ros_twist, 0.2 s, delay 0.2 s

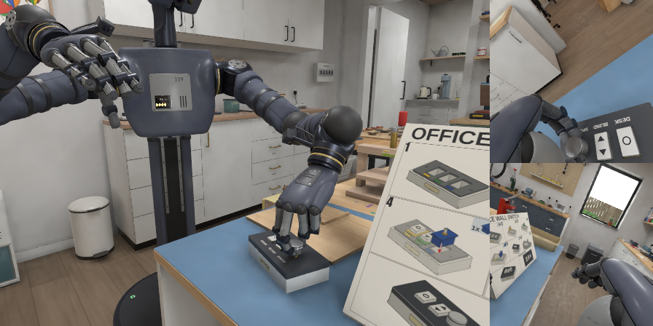R 638 -118 301, 28 43 -86, 86 28 42, 96, tips 15 -12 123, 21 106 124, 4 106 125, -13 107 122, -28 104 102. L 676 139 61, 0 0 -100, -42 91 0, 19, tips 15 -29 124, 24 -63 125, 6 -63 125, -10 -43 56, -22 -41 51. Base. Camera 1099 -92 315, -92 31 -23, 32 95 -2

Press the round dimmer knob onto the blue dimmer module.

right_twist: {linear: {x: 0.000, y: 0.000, z: 0.000}, angular: {x: 0.00, y: 0.00, z: 0.00}}
right_gripper: {position: 0.096}
right_thumb: {thumb_x: 0.000, thumb_y: 0.000, thumb_z: 0.000}
right_index: {index_x: 0.000, index_y: 0.000, index_z: 0.000}
right_middle: {middle_x: 0.000, middle_y: 0.000, middle_z: 0.000}
right_ring: {ring_x: 0.000, ring_y: 0.000, ring_z: 0.000}
right_little: {little_x: 0.000, little_y: 0.000, little_z: 0.000}
left_twist: {linear: {x: 0.001, y: 0.002, z: -0.007}, angular: {x: 0.00, y: 0.00, z: 0.00}}
left_gripper: {position: 0.004}
left_thumb: {thumb_x: 0.000, thumb_y: 0.000, thumb_z: 0.000}
left_index: {index_x: 0.000, index_y: 0.000, index_z: 0.000}
left_middle: {middle_x: 0.000, middle_y: 0.000, middle_z: 0.000}
left_ring: {ring_x: 0.000, ring_y: 0.000, ring_z: 0.000}
left_little: {little_x: 0.000, little_y: 0.000, little_z: 0.000}
cmd_vel: {linear: {x: 0.000, y: 0.000}, angular: {z: 0.00}}
